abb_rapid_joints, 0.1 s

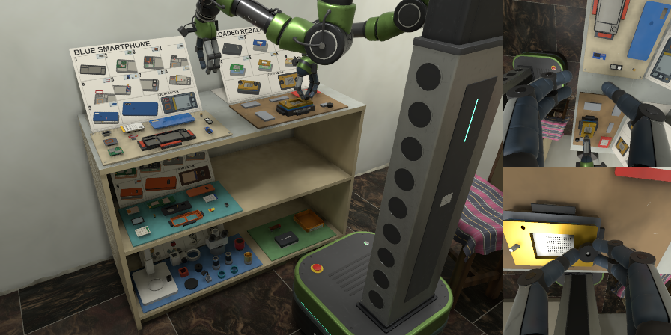R joints -17 10 69 37 -75 93, 485 -35 823, -1 -6 -100, 11 -99 6, 17, tips 0 -18 145, 12 16 146, -12 16 146. L joints 31 -3 116 20 -79 151, 452 401 1014, -1 0 -100, 100 -1 -1, 39, tips 0 28 145, 12 -28 147, -12 -28 146. Torso joints 772. Base. Camera -633 921 1365, 73 -45 -52, -53 -85 0
T_ROB_R: MoveAbsJ [-17.3,10.0,69.2,37.3,-75.1,92.9], vmax, fine, tool0;
T_ROB_R: g_MoveTo 16.6;
T_ROB_R: Set_thumb [0.0,-17.8,145.2];
T_ROB_R: Set_index [11.5,15.8,146.5];
T_ROB_R: Set_middle [-11.5,16.0,146.4];
T_ROB_L: MoveAbsJ [31.0,-2.6,115.9,19.9,-78.7,150.7], vmax, fine, tool0;
T_ROB_L: g_MoveTo 38.7;
T_ROB_L: Set_thumb [0.0,28.2,145.5];
T_ROB_L: Set_index [11.5,-27.6,146.6];
T_ROB_L: Set_middle [-11.5,-27.5,146.3];
Set_torso [772.4];
Set_base [0.0,0.0,0.0];

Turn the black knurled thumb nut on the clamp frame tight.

T_ROB_R: MoveAbsJ [-19.5,4.1,76.6,29.1,-54.1,128.0], vmax, fine, tool0;
T_ROB_R: g_MoveTo 1.8;
T_ROB_R: Set_thumb [0.0,-6.4,140.7];
T_ROB_R: Set_index [11.5,9.6,143.7];
T_ROB_R: Set_middle [-11.5,8.1,143.6];
T_ROB_L: MoveAbsJ [30.9,-2.6,116.0,19.9,-78.7,150.7], vmax, fine, tool0;
T_ROB_L: Set_thumb [0.0,28.1,145.1];
T_ROB_L: Set_index [11.5,-27.5,146.7];
T_ROB_L: Set_middle [-11.5,-27.8,146.4];
Set_base [-0.1,-0.1,0.0];
